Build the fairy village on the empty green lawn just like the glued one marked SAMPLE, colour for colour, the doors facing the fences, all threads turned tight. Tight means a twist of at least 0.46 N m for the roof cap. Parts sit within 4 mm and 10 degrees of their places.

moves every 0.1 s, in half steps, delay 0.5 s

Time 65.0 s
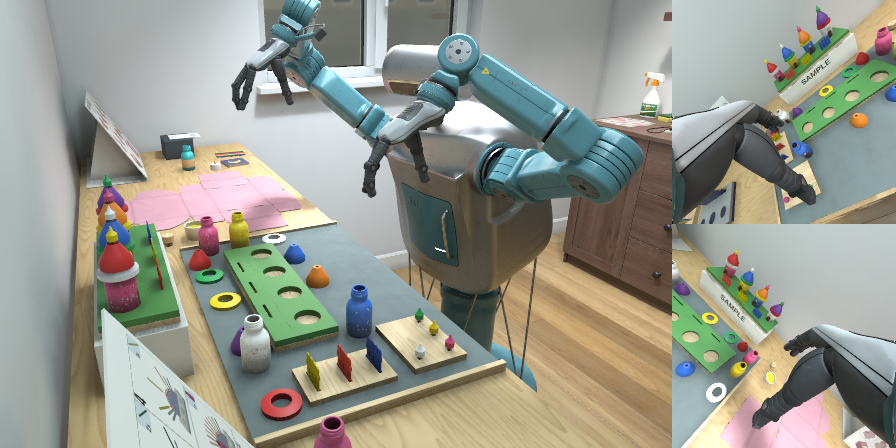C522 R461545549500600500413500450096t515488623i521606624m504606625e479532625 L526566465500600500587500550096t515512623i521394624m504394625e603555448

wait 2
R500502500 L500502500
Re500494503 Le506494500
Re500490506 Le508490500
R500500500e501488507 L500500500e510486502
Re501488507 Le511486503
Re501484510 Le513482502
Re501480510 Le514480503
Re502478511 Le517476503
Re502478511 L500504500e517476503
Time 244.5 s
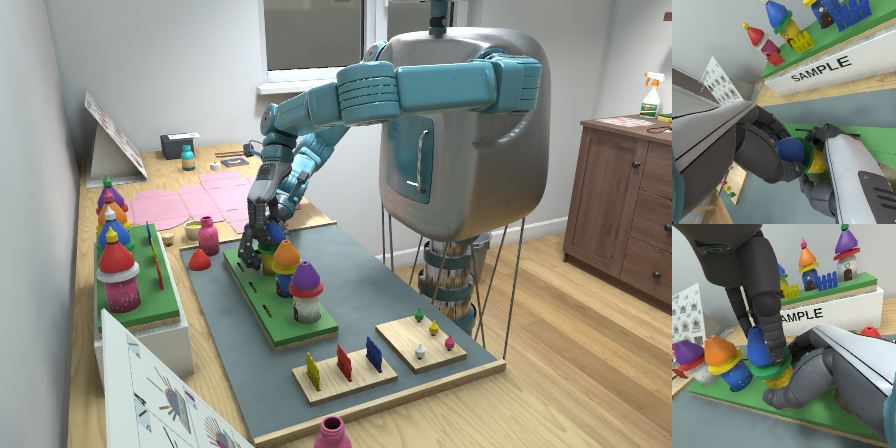C522 R467613490534550421408500461050t515514624i521579626m504579625e485588609 L467599489511599497529499596040t516482624i521427625m505426625e513529461

Rt500504500i500496500m500496500
Rt500509500i500490500m500491500
Rt500502500i500498500m500499500 Lt501478495i500514497
Rt500510499i500495499m500498500 Lt501480495i500513497
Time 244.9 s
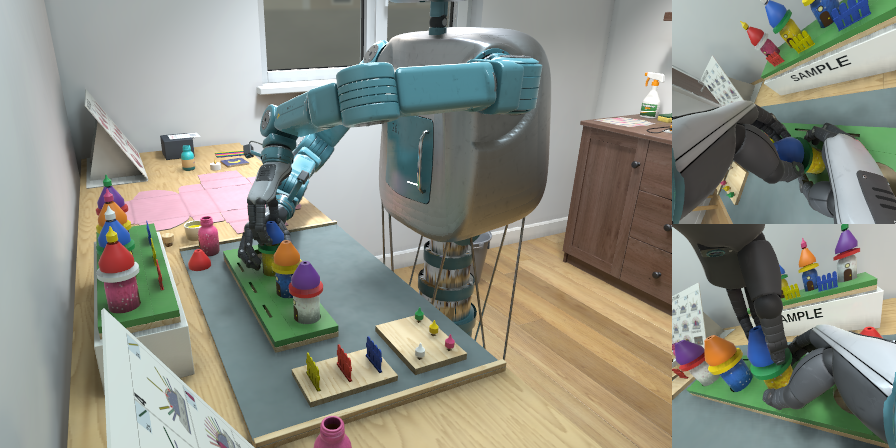C522 R467613490534550421408500461050t515514624i521579626m504579625e485588609 L467600489511599497529499596040t516481624i521427625m504426625e513529461

Rt502522495i500488497m500495498 Lt501481496
Rt503532491i500480495m500490497 Li499512497m501508497
L500502500500508500500t501481496
Rt503532490i499478494m500489497 L500502503500530500500
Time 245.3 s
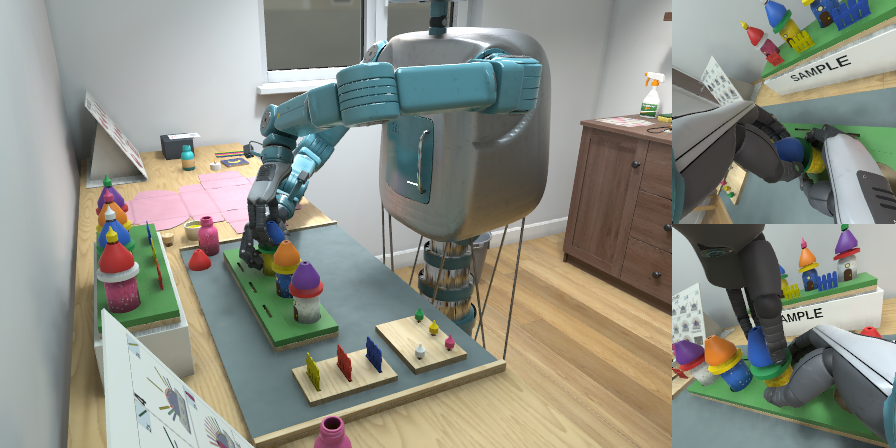C522 R467613490534550421408500461042t515518624i521574626m504575625e485588609 L467600489511599497529499596039t515481624i521427625m504426625e513529461

L502502504500558500500t501479495i500513497m500508498e516478472
L502502504500586500500t500477495i500514497m500509498
L503502505500606500500e543470437
L505502504500616500500
L507502504500618500500t500479495e562478427
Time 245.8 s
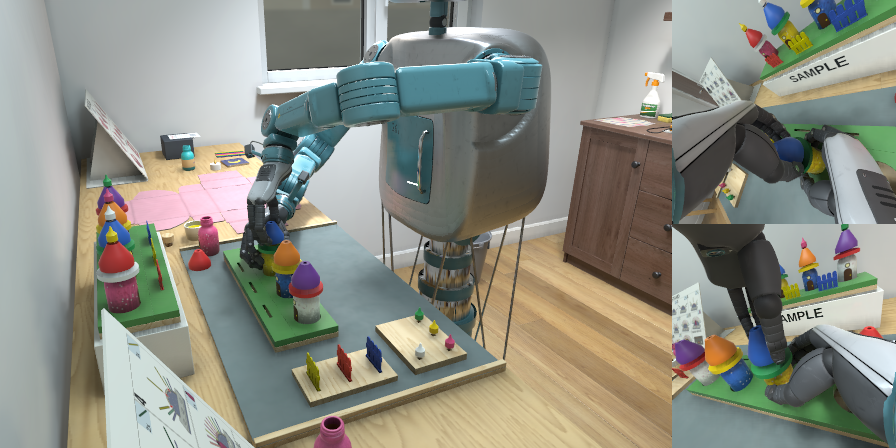C522 R468613490534550421408500461037t516521624i521573625m504573625e485588609 L467600489511599496537499593040t516481624i520427625m504426624e513529460

L507502504500616500500e563478435
L506502502501614498500e559480445
L507504501501608498500e547472464
L508504499503600500500
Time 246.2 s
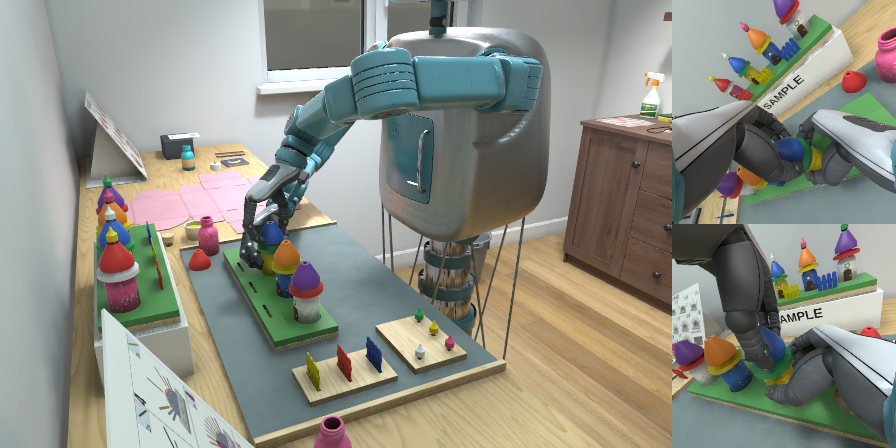C522 R467613490534550420408500461037t516521624i521573625m504573625e485588609 L467600490506599490588499547039t516481624i521428625m504426625e521523448

L506502500503578500500
L503502500503552500500e492446525
L501502498500536500500e485454530
L500502497500532500500e492488512
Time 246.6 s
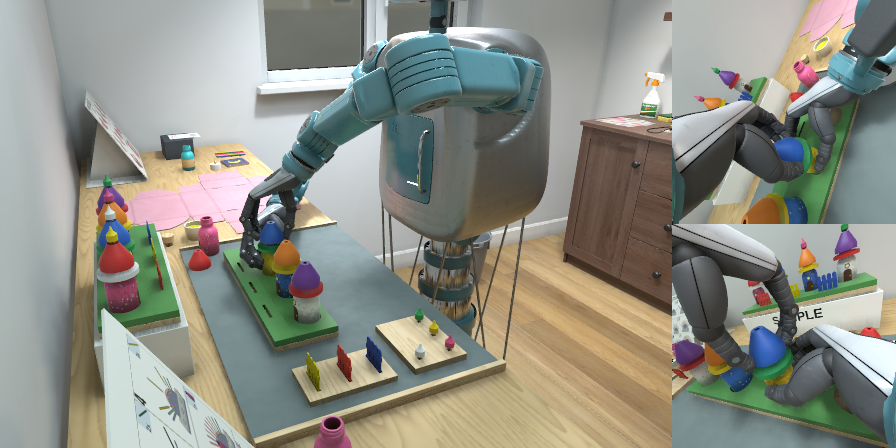C522 R467613490534550420408500461037t515520624i521573625m504573625e485588609 L468600490499599488598498478039t516481624i521428625m504426625e531519439

L498502499500530500500
L501502498500532500500
L501502498500532500500
L501502498500546500500t501479496i499512498m501508498e519590469
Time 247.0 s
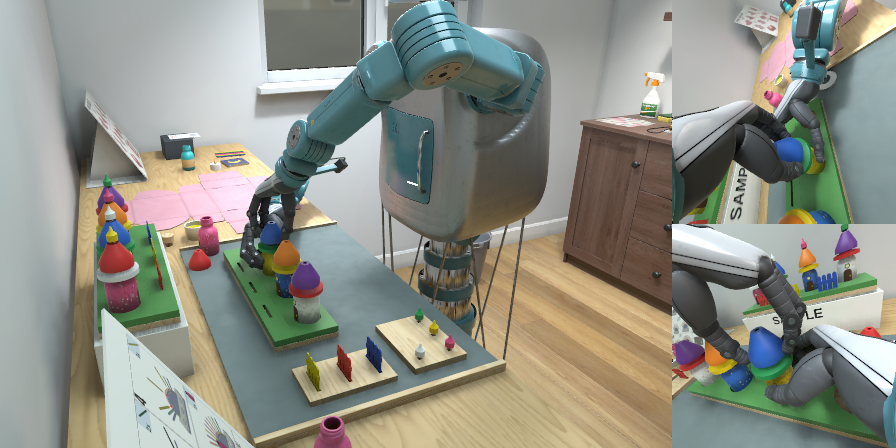C522 R467613490534550420408500461037t515520624i521572625m504573625e485588609 L469600490493599491573499432039t515481624i521428625m504426625e532508441

L503502497500566500500e510610479
L504502493500582500500
L502504491500598500500t501480496
L501504496500610500500t500481496i500511497m501507498
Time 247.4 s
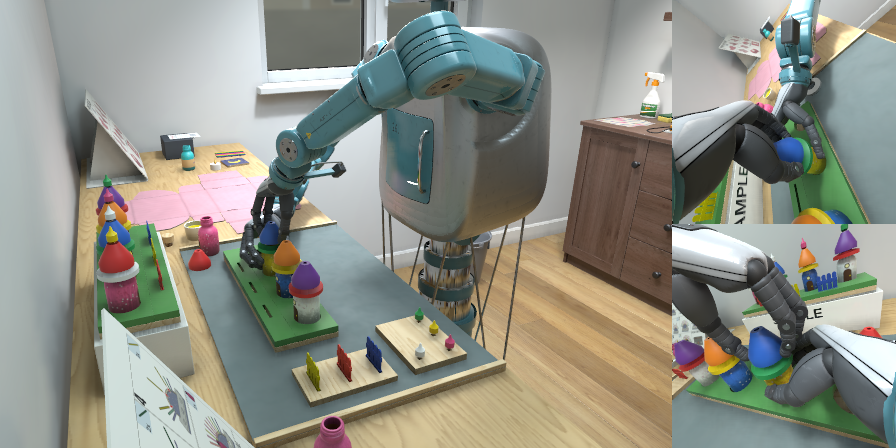C522 R467613490534550420408500461037t515520624i521572625m504573625e485588609 L469600490492599493557499418039t515482624i521428625m504426625e535516436

L500504494501616498500t500482496
Rt502533489 L500504494501618498500i500510498e421512587
L498504496498618499500t500481496i499511498
L498502496497616500500t500478495i499512497m500507498e428494604
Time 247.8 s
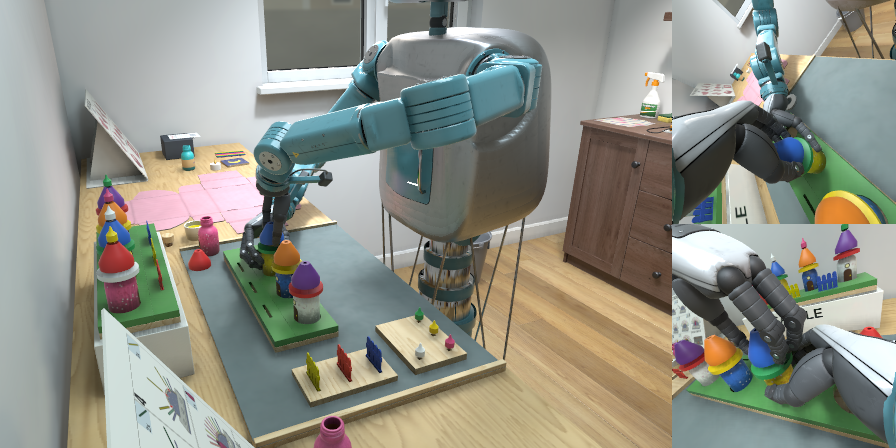C522 R467613490534550421408500461037t515520624i521572625m504573625e485588609 L469600489489599498505498400039t516482624i520428626m504426625e533534436

L497504495497616500500t500477495m500508498
L495504496497616500500
L496502499497598497500t500478495e469494576
L496502499497576497500
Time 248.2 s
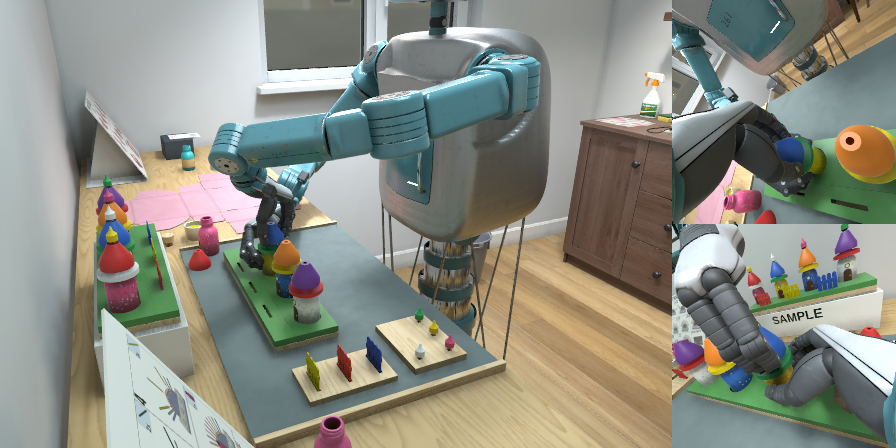C522 R467613490534550421408500461037t515520624i521572625m504573625e485588609 L469600488491599508430499429040t516482624i521428625m505427625e519538452

L498502499496546499500
hold
hold
hold
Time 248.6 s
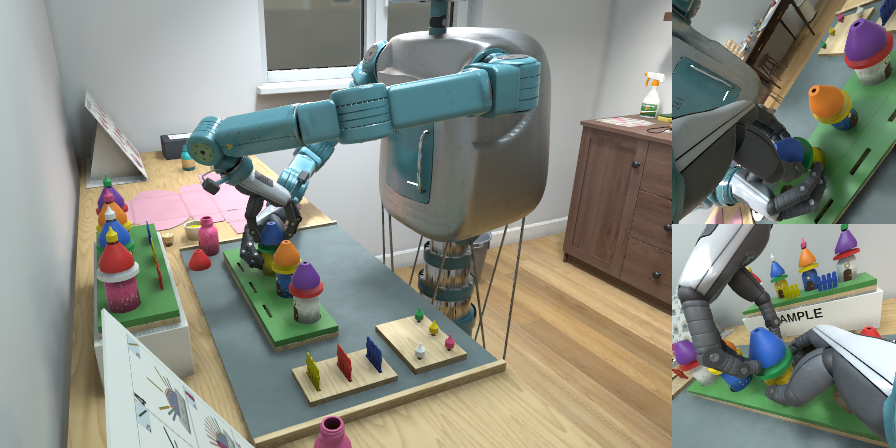C522 R468613490534550420408500461037t515520624i521572625m504573625e485588609 L468600488499599512400499499039t516482624i520428625m504427625e509537470

L500500500500500500500
hold
hold
hold
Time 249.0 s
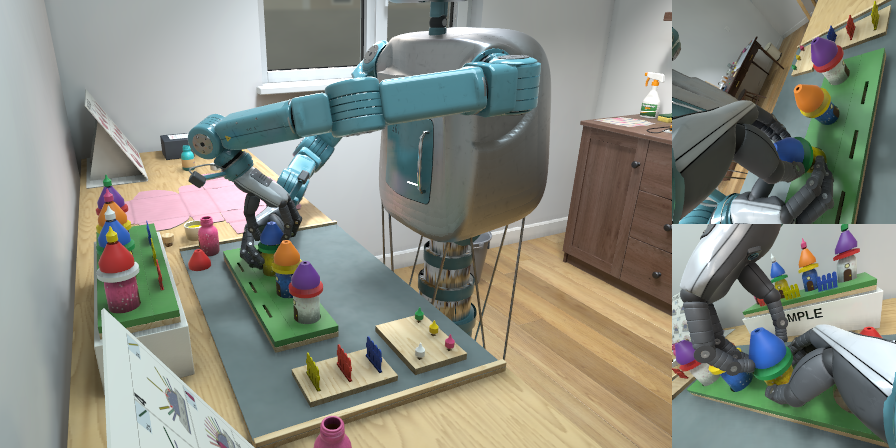C522 R468613490534550420408500461037t515520624i521572625m504573625e485588609 L468600488501599511402499519039t516482624i520428625m504427625e508536473

R498502499 Lt499485498i500508499m500505499
R498506499 L501502498497496500500t500497500i500502500m500501500
R498508499 L500504500493474499500t500501500i500499500m500499500
R498510499 L502506501490446497500t500501500i500499500m500498500
R500512500 L502506504490416494500t500501500i500498500m500498500
R500512500 L502506501490394494500t500501500i500498500m500497500e515510455
L502504501491384492500t500505500i500492500m500494500
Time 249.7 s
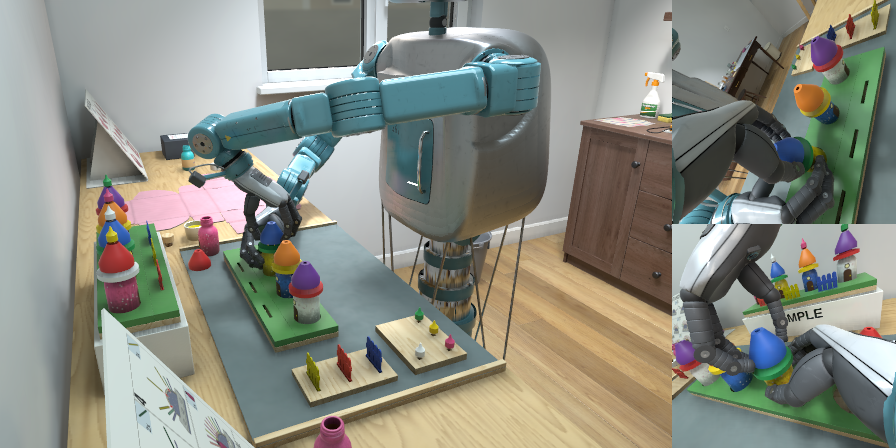C522 R467613490534550420408500461037t515520624i521572625m504573625e485588609 L468600488501599512402499518041t517483624i521428625m504426625e508536473

L502502501493380489500t500507500i500492500m500493500
L500502500498380493500t499505500e560500396
L500500500500380497500t499501500
L501498498502380501500e588484391
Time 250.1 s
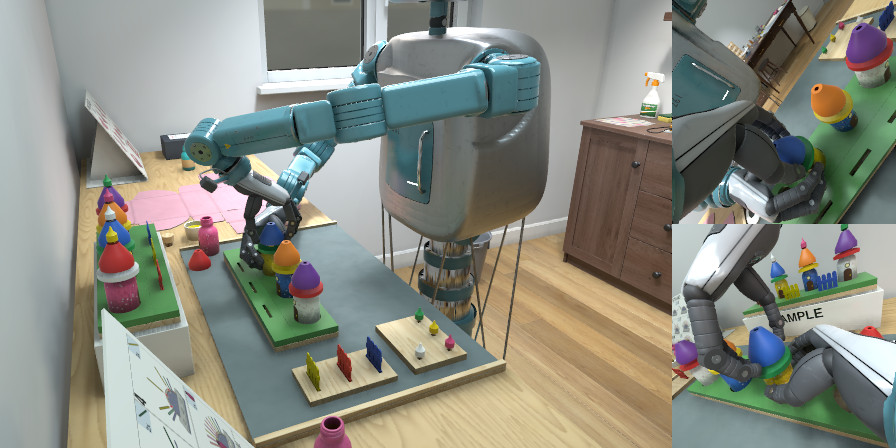C522 R467613490534549420408500460037t516520624i521572625m504573625e485589609 L468601489500600505406501465046t516486625i521425626m504424625e510538469

L502498501503382503500
L502498501503392503500t500499500e575466430
L500498500502402501500
L500498500502416501500
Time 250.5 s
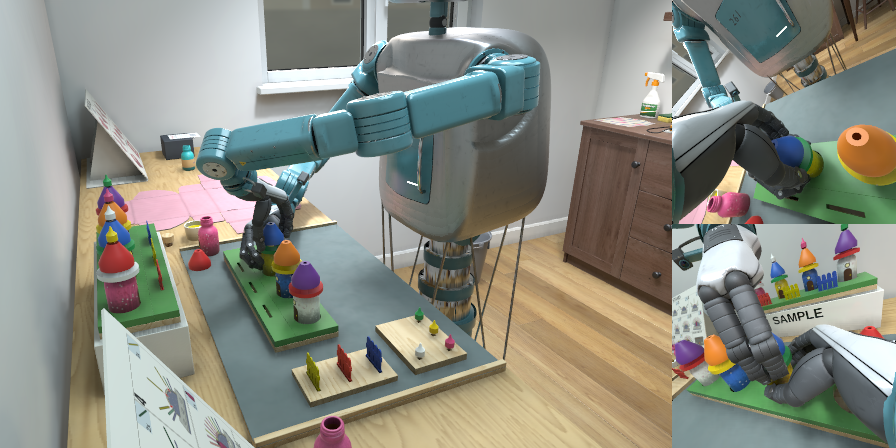C522 R467613490534550420408500460037t516520624i521572625m504573624e485589609 L469602489501600502465502407059t515491625i521417626m504417625e521539449

Rt500533489m501491498 L500498503503438503500e516440490
L499498502502454501500
L497500500500460500500
L500500500500462500500e489454517
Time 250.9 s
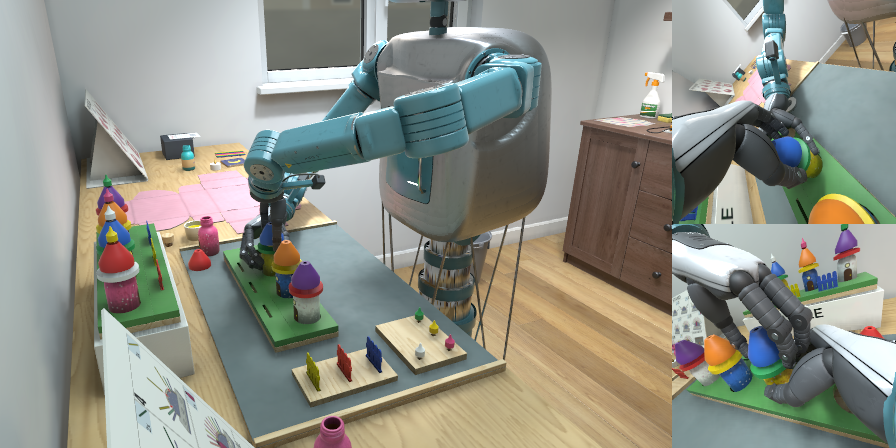C522 R467613490534550420408500460037t516520624i521572625m504573624e485588609 L469602489499600502540502409058t515490625i521417626m504417625e536532434

L502500501500462500500
L502502501501456498500
L499502502500440500500
L496500499502426501500
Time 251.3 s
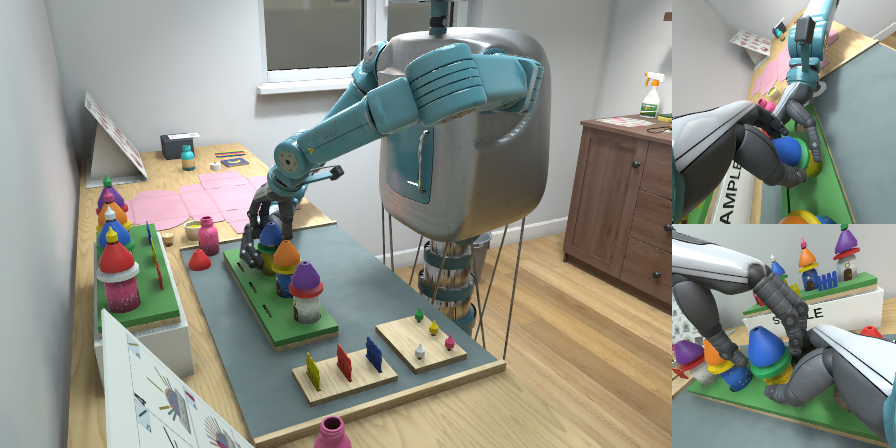C522 R467614490534550420408500460037t516520624i521572625m505573625e485589609 L468601490497600502572503431058t515490625i521417626m504417625e536519435

L493498499500414503500e487550502
L493498499500400503500
L494500500500388503500e439536550
L496500499499382502500
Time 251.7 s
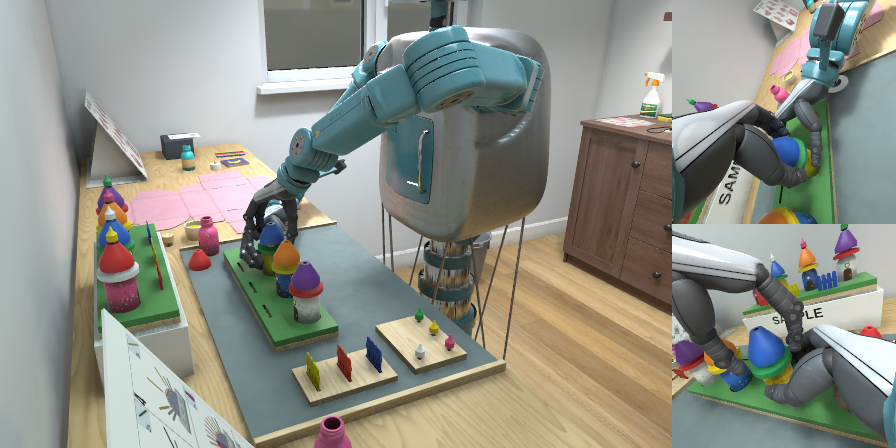C522 R467614490534550420408500460037t516520624i521572625m505573625e485589609 L469602490497600500590502458058t515490625i521417626m504417625e537521434

L497500500499388502500e427526577
L497502500498408499500
L498502499498436499500
L500502500498468499500
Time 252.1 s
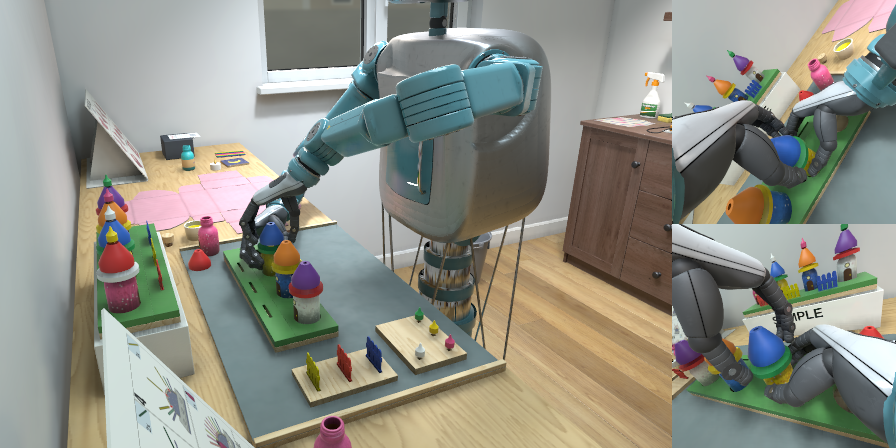C522 R467614490534550420408500460037t516520624i521572625m505573625e485589609 L468601490496600499597504525058t515490625i521417626m504417625e531531438

hold
L500502500
L500502500500500500500
hold
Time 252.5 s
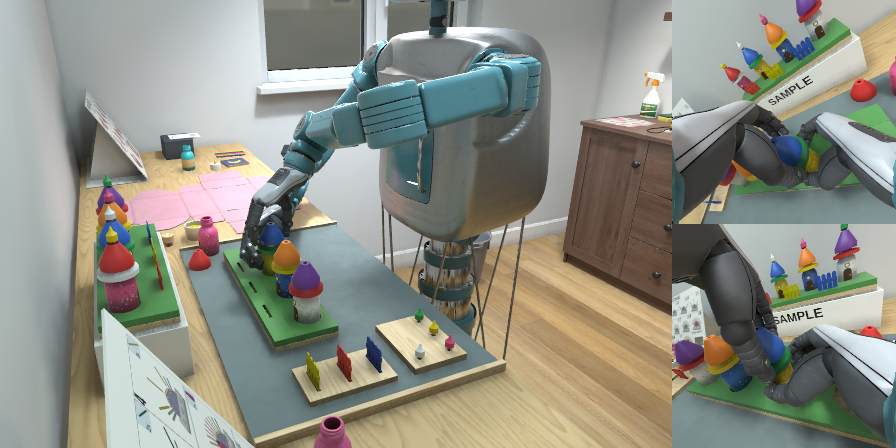C522 R467614490534549420408500460037t516520624i521573625m505573625e485588609 L468601490497600496561505579058t515490625i521417626m504417625e520536450

hold
Le503516497
Le510542495
Le515560495
Le517562499
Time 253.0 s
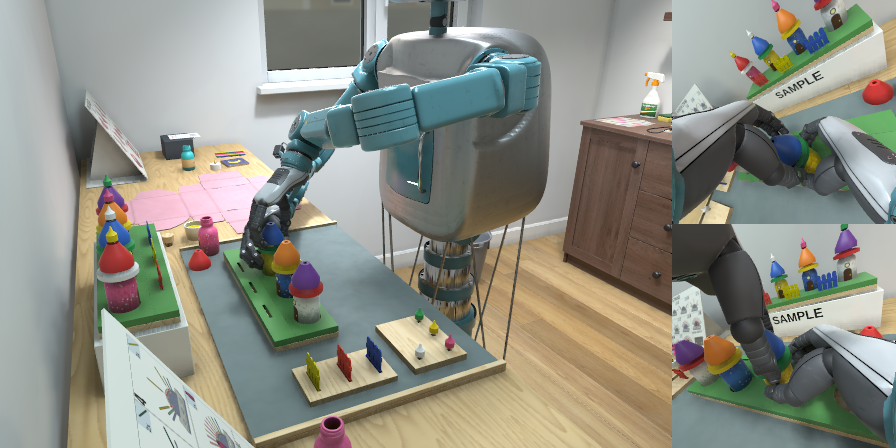C522 R467614490534550420408500460037t516520624i521573625m505573625e485588609 L468601490497600496557505582058t515490625i521417626m504417625e519536452

Le516562503
Le513548503
L500502497
hold
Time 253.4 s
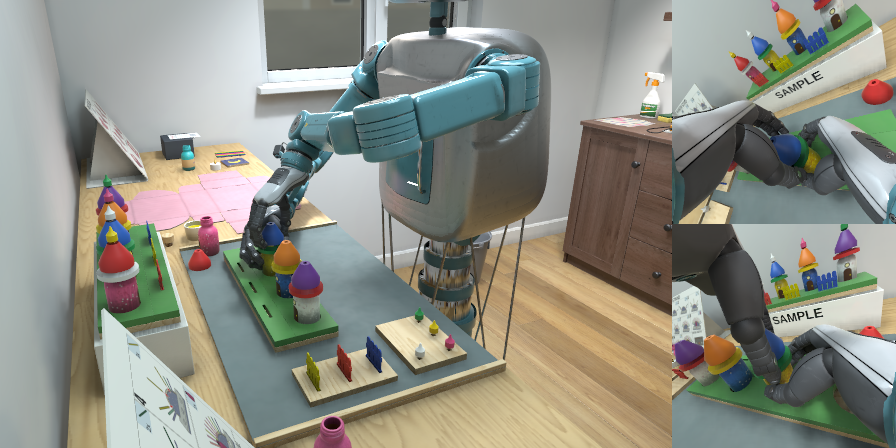C522 R467614490534550420408500460037t516520624i521573625m505573625e485589609 L468601490497600496557505582058t515490625i521417626m504417625e521543451

hold
hold
L497502497t500494500i500506500m500506500
L495502496t500488500i500511500m500512500
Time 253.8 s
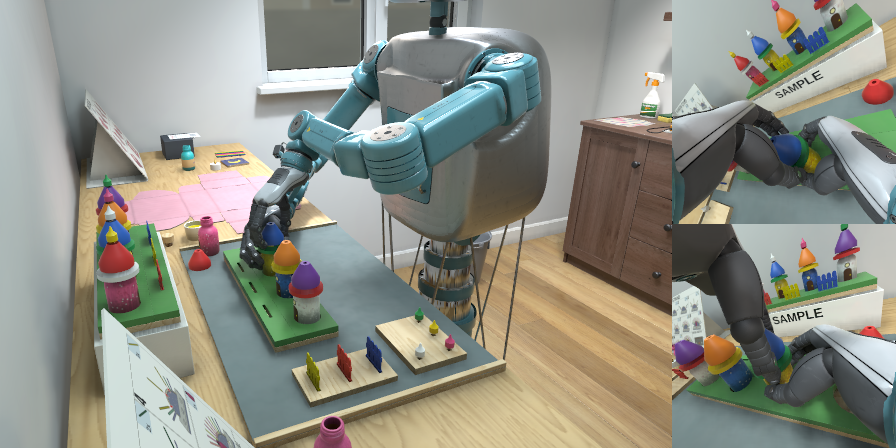C522 R467614490534550420408500460037t516520624i521573625m505573625e485589609 L468601490497600496557505582058t515490625i521417626m504417625e523553451

Li500512500m500512500
Rt499533489i499479494 L498500499t500490500i500502500m500499500
Lt500494499i500504499m500501499
Lt501482496i500512497m500506498
Lt502472491i499521494m500512496
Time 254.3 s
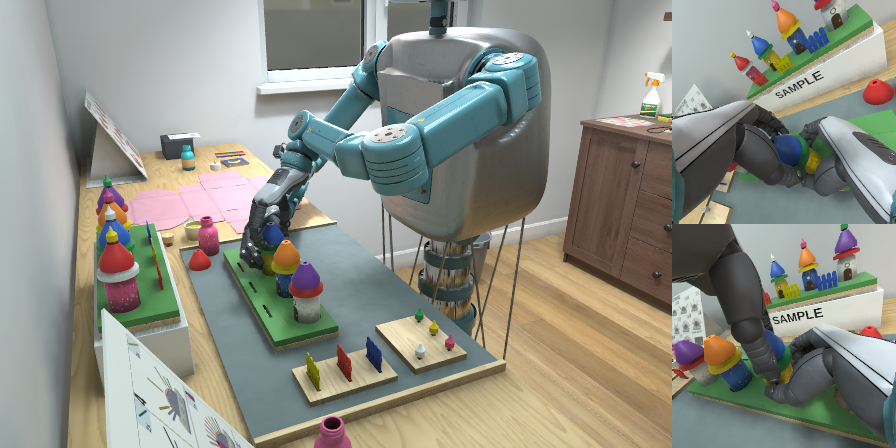C522 R467614490534550420408500460037t516520624i521572625m505573625e485589609 L467601489497600496557505582047t515485625i521423626m504422625e523553451

Lt503471491
Lt503469490i499523494m501514496
L500500500500504500500m501514497
L500500500500524500500
L500500500500552500500
L503500500500582500500
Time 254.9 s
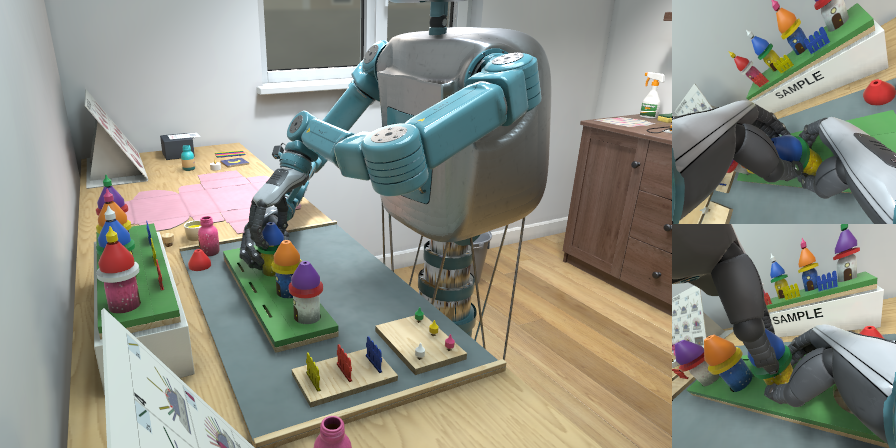C522 R467613490534550420408500460037t516521624i521573625m505573625e485589609 L467601489497600496557505582040t515480624i521426625m504424625e523553451

L503500500500604500500e568468424
L503500500501614498500
L503502500501616498500
L503502500503604500500e552458457
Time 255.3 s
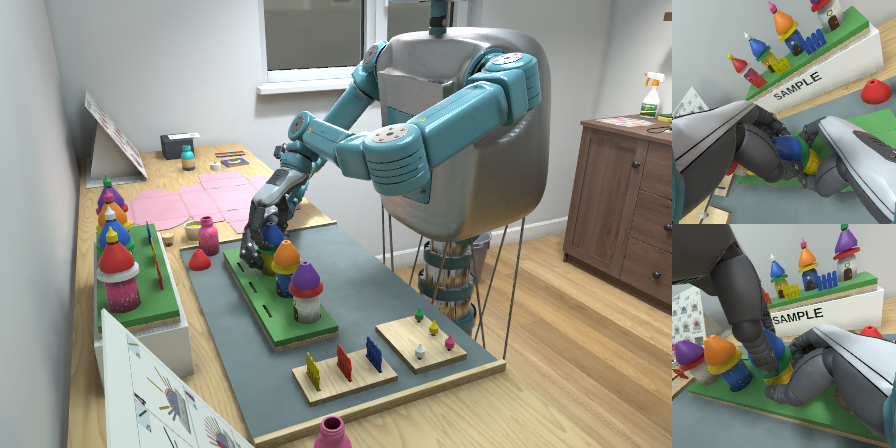C522 R467613490534550420408500460037t516521624i521573625m505573625e485589609 L467601489497600496566505575039t516480624i522427625m504425625e526551447

L504502498503592500500e528448474
L503502500503582500500
L501502498503574500500
L500500497503568500500
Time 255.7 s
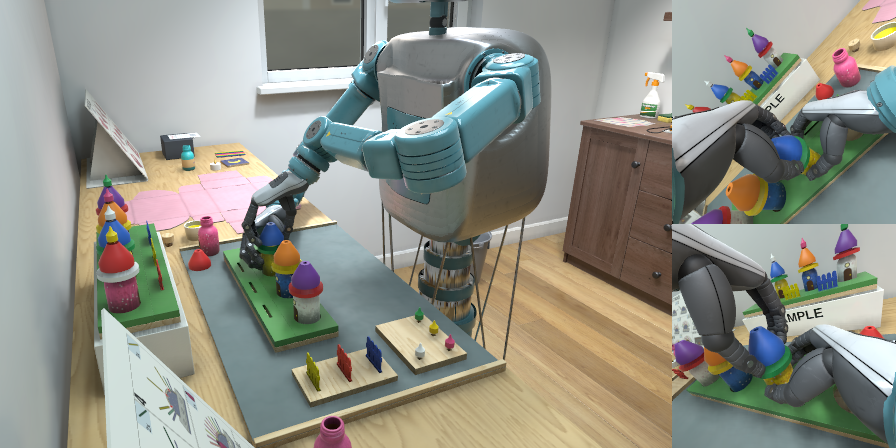C522 R467613490534550420408500461037t516521624i521573625m505573625e485589609 L468602489496600498599504511039t516480624i522427625m504425625e540545433

L500502497500564500500
L498502499500570500500t501468490e479518516
L498502499500580500500
L498502499501584498500
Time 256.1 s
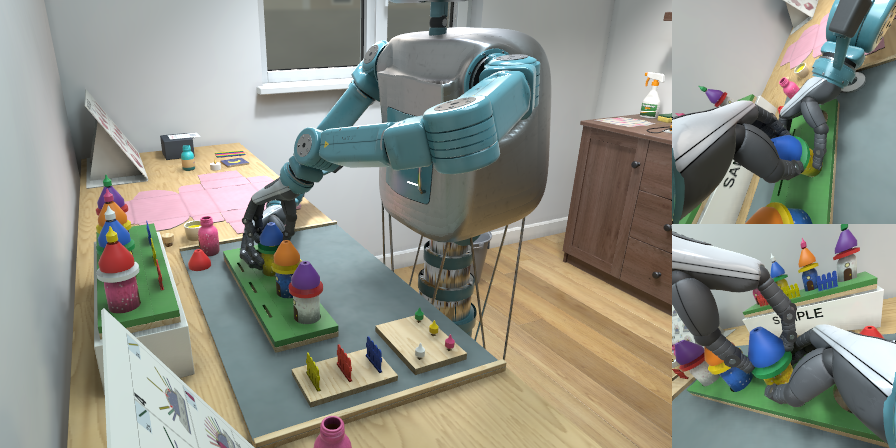C522 R467613490534549420408500460037t516521624i521572625m505573625e485589609 L468602489496600502586504449039t516480624i521427625m503425625e543536429

L498500499503580500500
L498500499503572500500
L500500500500562500500e450504544
L499500502498556499500t500469490i499521494
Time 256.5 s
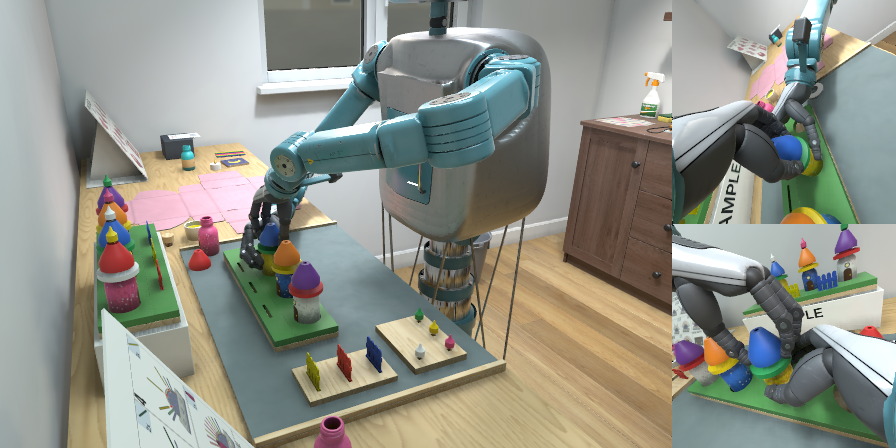C522 R467613490534550420408500461037t516521624i521573625m505573625e485588609 L468602489498600504552504414039t517480624i522427625m504426625e539539433

L499500502498556499500
L499502502500556500500
L499502502500554500500
L497500500500554500500
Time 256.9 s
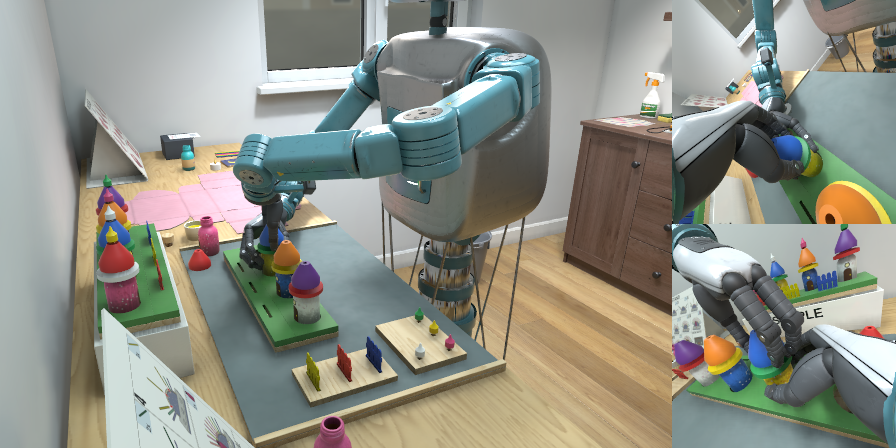C522 R467613489534550420408500461037t516521624i521573625m505573625e485589609 L468602489501600506500506400039t516480624i522427625m504426625e529543441

L497502500498554499500
L500502500498552499500t497468491i498520495m501511497
L500502500498536499500
hold
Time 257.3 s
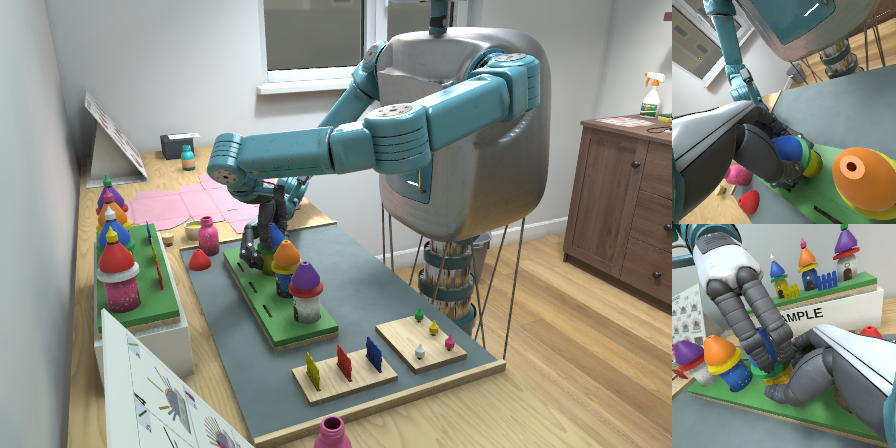C522 R467613490534550420408500461037t516521624i521573625m505573625e485589609 L468602488502600505467506406039t516481624i522428625m504426625e522543448

Lt493470491m502509497
Rt498533488m500492499 Lt492471491i501519495
L500502500500504500500t491471491
hold
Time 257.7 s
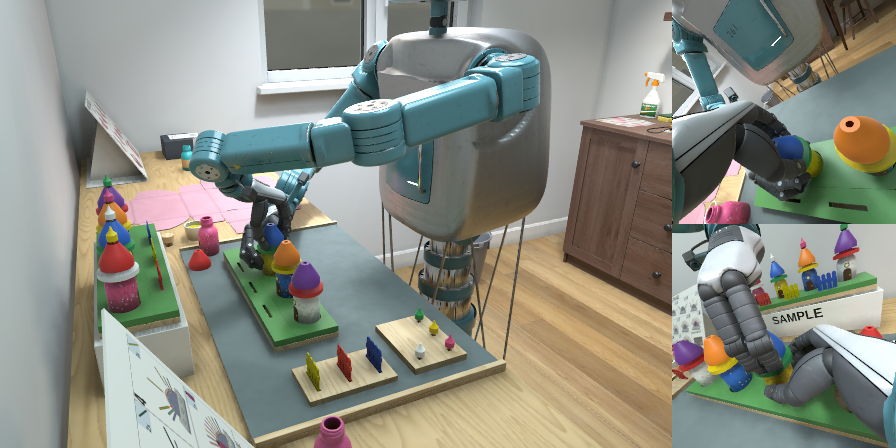C522 R467614490534550420408500461037t517520624i521572625m505572624e486589609 L468602488504600504433506426038t520481624i520428625m503428625e514543462

R498500499500500500500 L500500500500500500500t490472491
Li499518495
R500502500
hold
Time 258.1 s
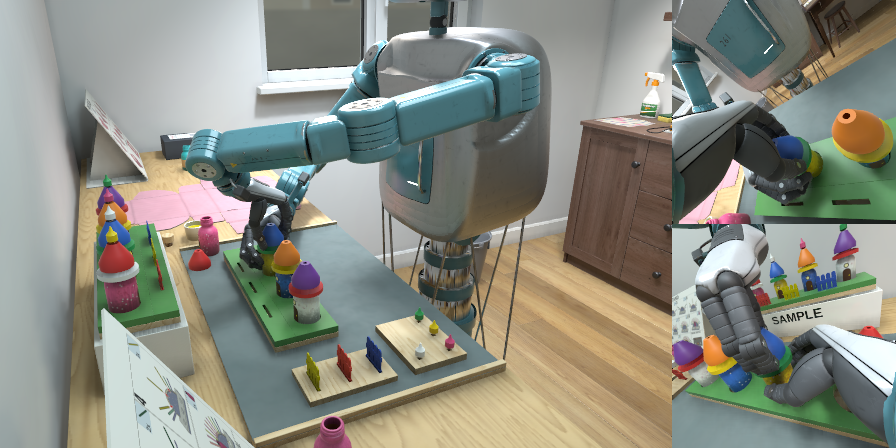C522 R467614490533550420408500461037t517520624i521572625m505572624e486589609 L468602488505600504431506428038t520480624i521427626m504427625e513543462

hold
Lt495484497i500510498m501505499
Rt497533489 Lt500499500i500501500m500501500
Lt500501500i500499500m500499500
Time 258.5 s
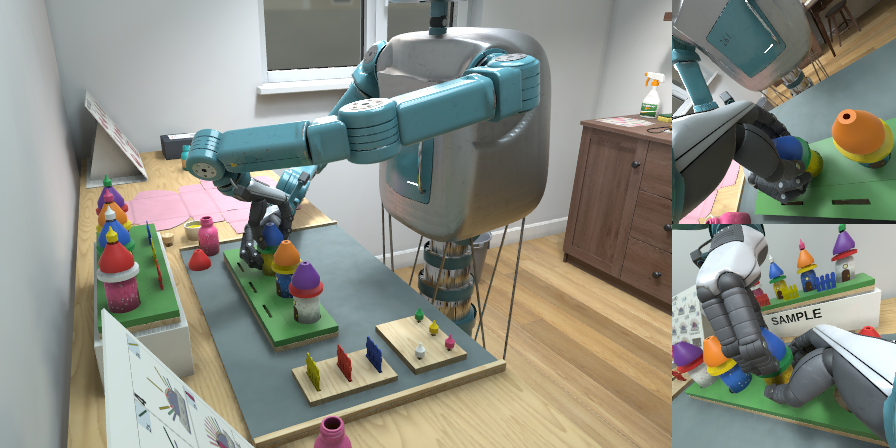C522 R467613489533550420407500462037t516520624i521572625m504572625e486590609 L468602488504600504431506427038t518481624i521428625m504427625e514543462

Lt499501500i500498500m500498500
L498502499t499501500i500498500m500498500
Lt499502500i500498500m500498500
Lt498507500i500493500m500493500
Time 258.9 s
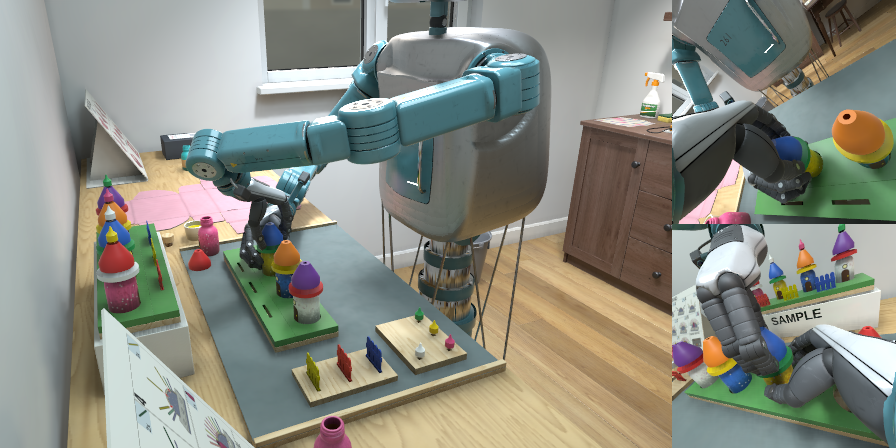C522 R467613490533550420407500462037t516520624i521572625m504572625e486589609 L468601488504600504431506428040t518482625i521427625m504426625e514543462

Lt497508500i500491500m500492500
Lt498505500i500494500m500495500
Lt498501500
L500500500500488500500
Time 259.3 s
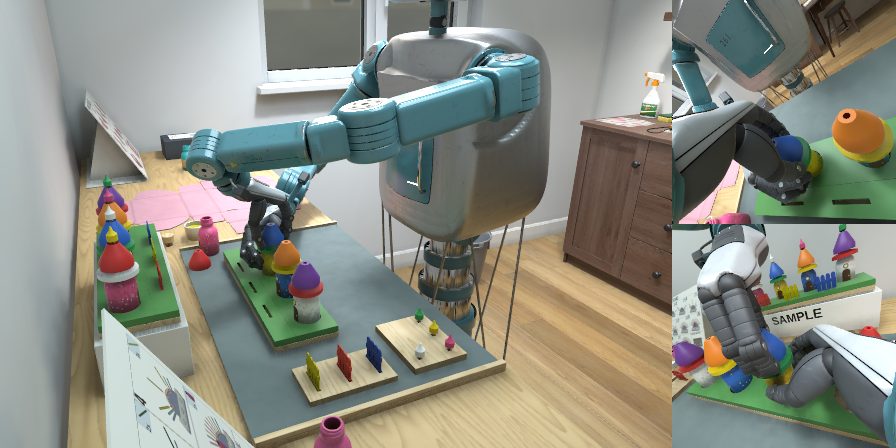C522 R467613489533549420408500462037t514521624i521573625m504573625e486589609 L468602488504600504431506428045t518484625i521424626m504424625e514543462

L499500502498466499500
L500500500497440500500
Rt501533489m500490497 L502502501497416500500e561504410
L502500501497400500500
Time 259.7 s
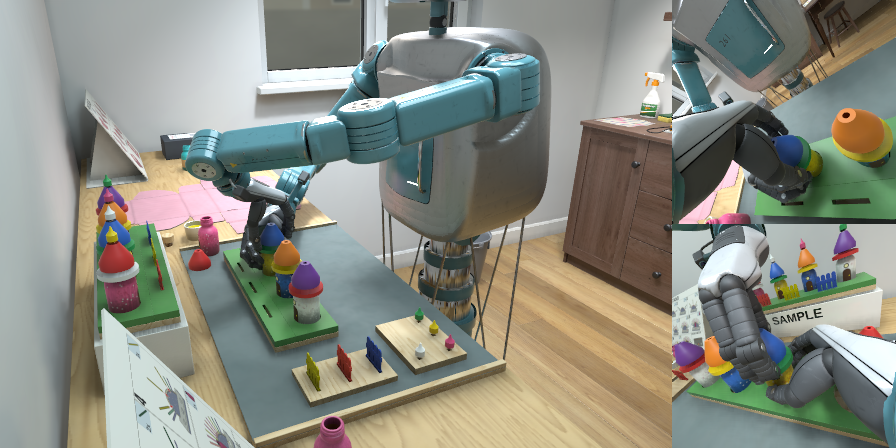C522 R467613489534549420408500461037t514521624i521573625m505573625e486589609 L468602488504600504431506428059t516490625i521416626m504417625e514543462

L500500503500392500500
L500498503500400500500e575488427
L500498503502420501500
L500498503502446501500
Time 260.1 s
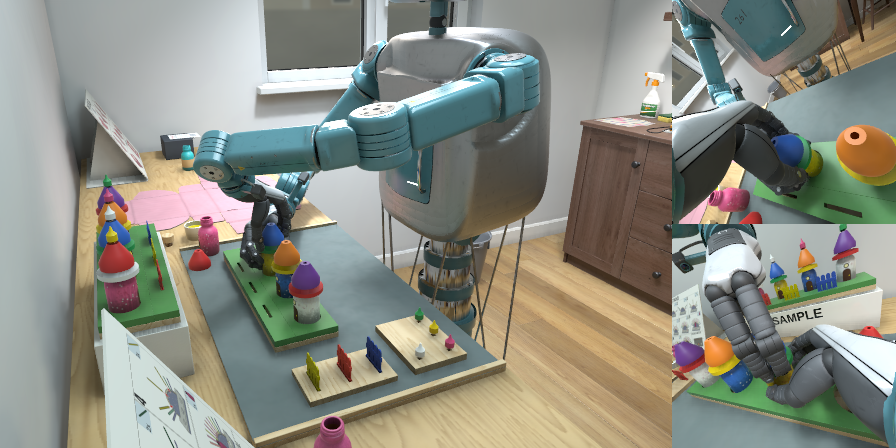C522 R467613489534549420408500461037t514521624i521573625m504573625e486589609 L468602489503600503463504407058t515490625i521416626m504417625e521544450

L500500503502474501500
L500500500502492501500
hold
hold
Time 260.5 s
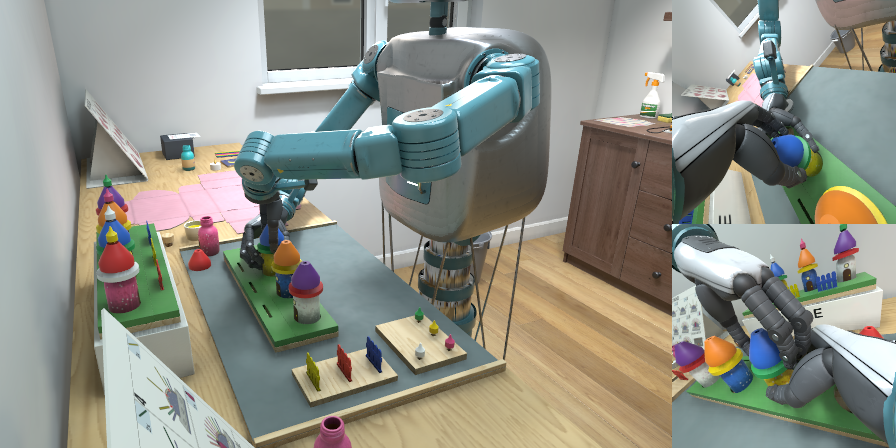C522 R467613489534549420408500461037t514521624i521573625m504573625e486589609 L468602489501600503530502405058t515490625i521416626m504417625e535542435

Lt500498500i500501500m500502500
L501502498t500492500i500507500m500508500
Rt502533489 Lt500488500i500511500m500512500
L501500498t500489500i501512500m500512500
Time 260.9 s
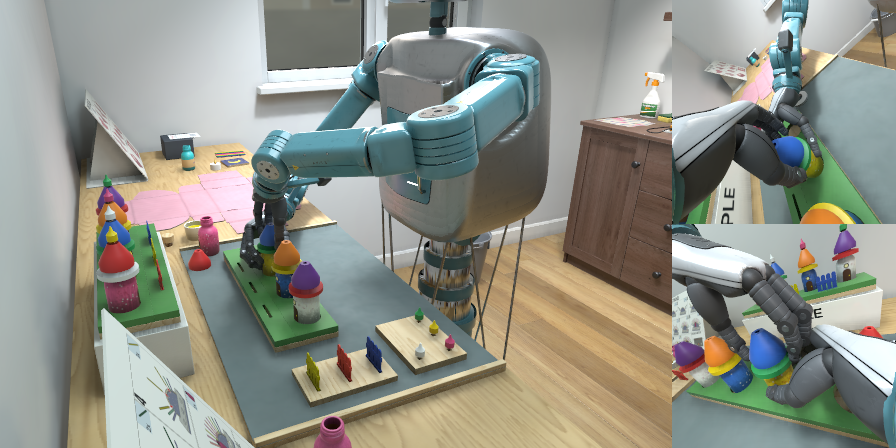C522 R467613489534549420408500461037t514521624i521573625m504573625e486589609 L468602489500600503541503409058t515490625i521416626m504417625e538542434

Lt500502500i500506500m500505500
Lt500495499i500504499m500503499
Lt501481496i499510497m500506497
Lt502468491i499517495m500510496
Lt503466490i499520494m501512496
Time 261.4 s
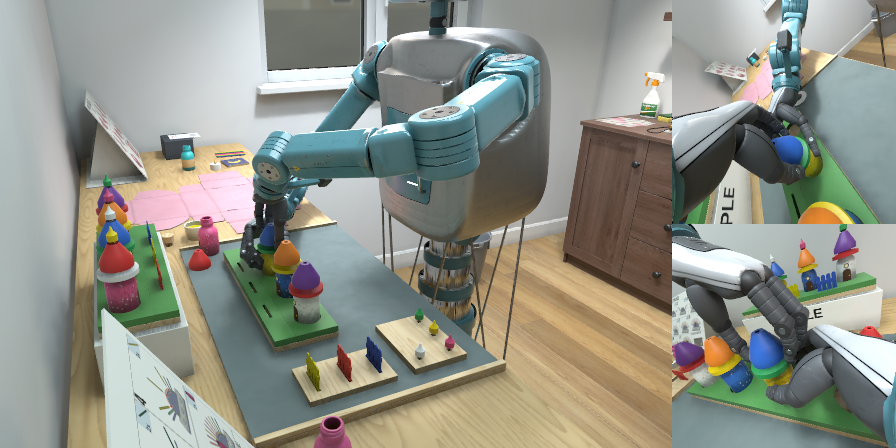C522 R467613489534549420408500461037t514521624i521573625m504573625e486589609 L468602489500600504541503409043t515483625i521425626m504425626e538542433

L500500500498502499500t503467490i500521494m501514496
L498500499500518500500m501515496
L498500499500538500500
L498500499500548500500
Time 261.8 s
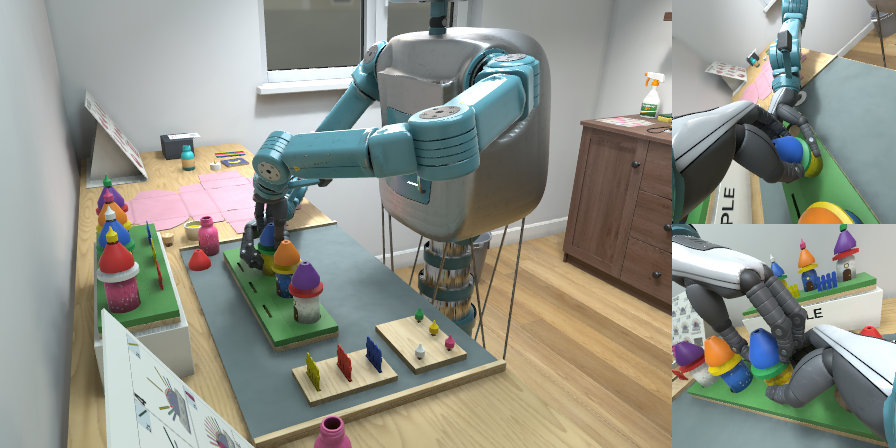C522 R467613489534549420408500461037t514521624i521573625m504573625e486589609 L468602489500600504541503409040t515482625i521428625m504426626e538542433

L500500500500550497500e463502531
L503502500500550497500t497467490m501513496
L501502498498548499500t495468490
L501502498500536500500t493469490
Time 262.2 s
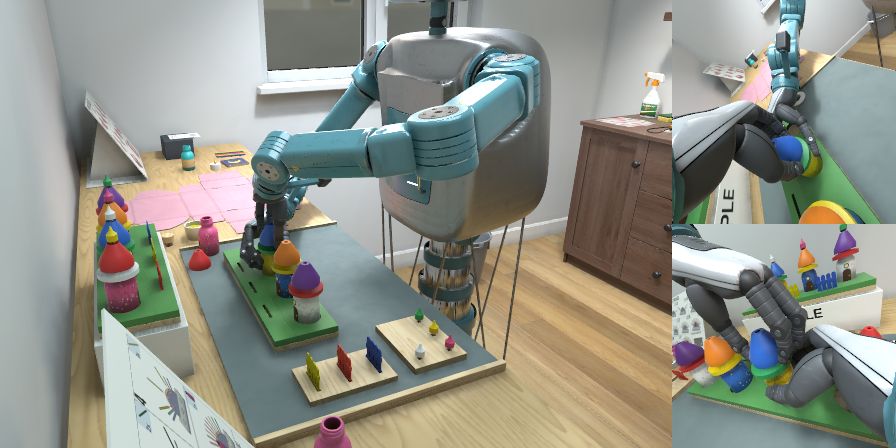C522 R467613489534549420408500461037t515521624i521573625m504573625e486589609 L468602489500600504534504406039t517481624i522428625m504426626e536543435

L498502499500524500500t492472492i499517496
L497502497497518500500t491474492i499516496
L496502499497518500500i499515496
L496504499499518502500t490476493i499514496m502513496
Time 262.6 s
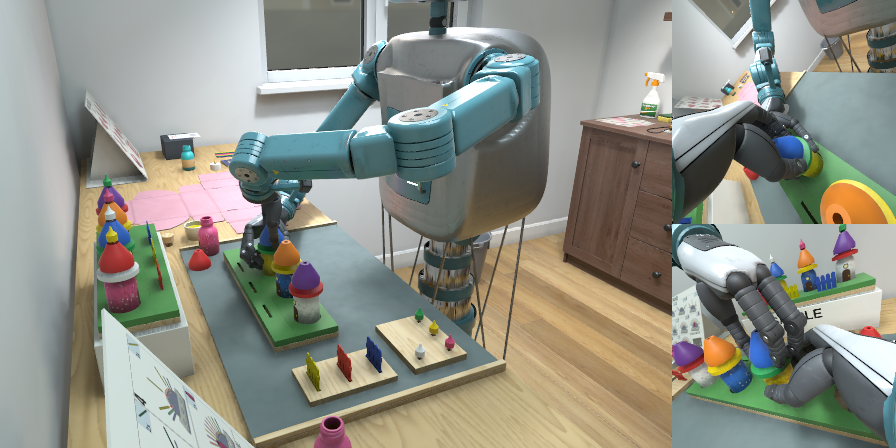C522 R467613489533550420407500462037t517520624i521572625m504572625e486590609 L468602489502600504500504400037t522480624i522429625m503427626e529544441

L497504497500518500500t489477494i499513497
R500500500500500500500 L500500500500500500500t488478494i499512497m502512496
hold
R501502498t496533489m501492498
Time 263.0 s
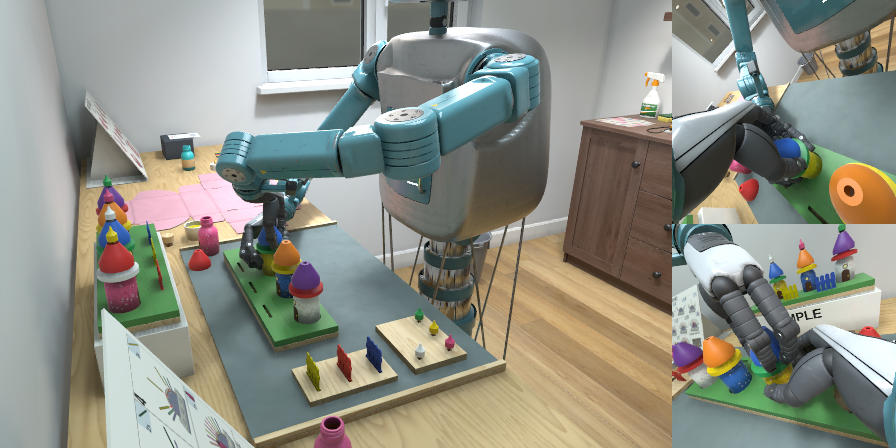C522 R467613489533550420407500462037t517521624i521572625m504572625e486589609 L469601489502600503482504402035t522479624i522431625m503426626e526544445

hold
hold
L496504499500508500500
L496504499500516500500
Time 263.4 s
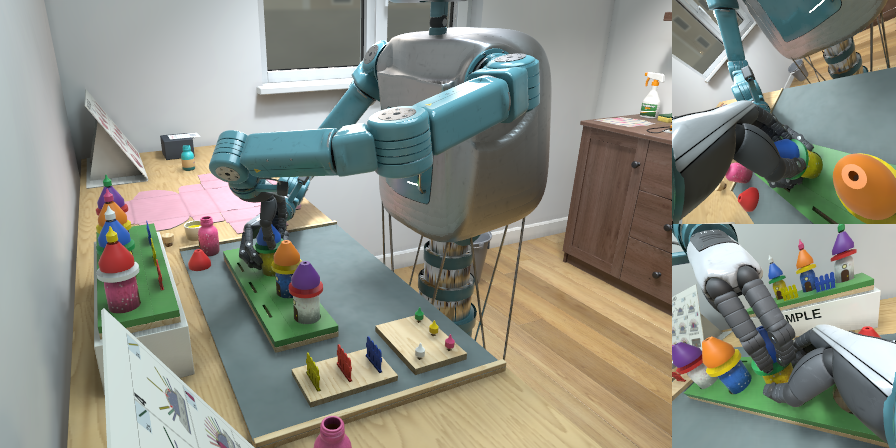C522 R467613490532550419407500463036t518521624i520573625m504572625e486590609 L469601489503600504478504403035t517479624i521432625m504426626e525544445

L494504500500522500500
Rt495532489 L494504500499522502500t494477494i500510497m500516495
Lt495479494
L493506502502504501500t495481495i500508498
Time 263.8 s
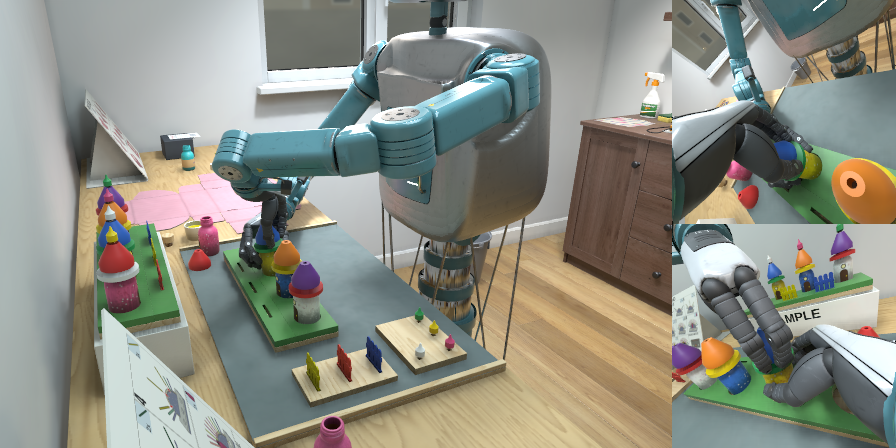C522 R467613490533549419407501463036t518521624i520573625m504572625e486589609 L469601489503600504476504403034t516478624i521432625m505426626e525544446

Lt494483495i499506498
Rt493531489 Lt494484496i499505499
Lt494485496i499504499m501514496
L498502499500500500500t494486496
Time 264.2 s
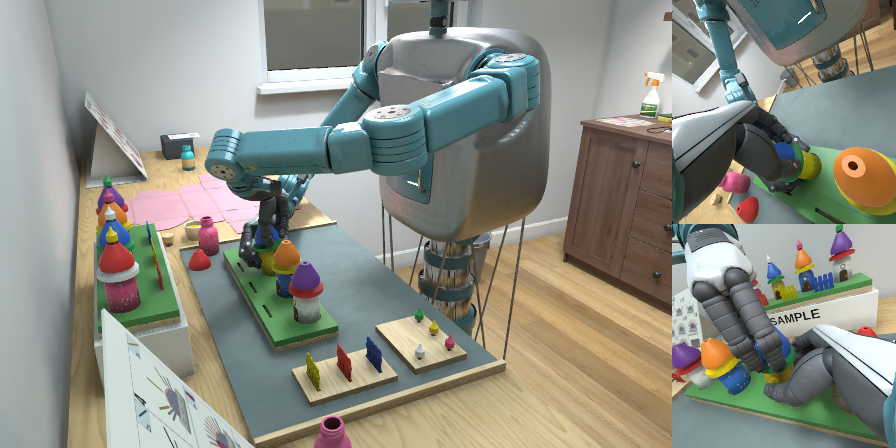C522 R467613490533549419407501463036t518522624i520573625m504573625e486589610 L469601489503600503464504407029t515475624i522436624m505426626e522544449

hold
hold
hold
L498500499500500500500
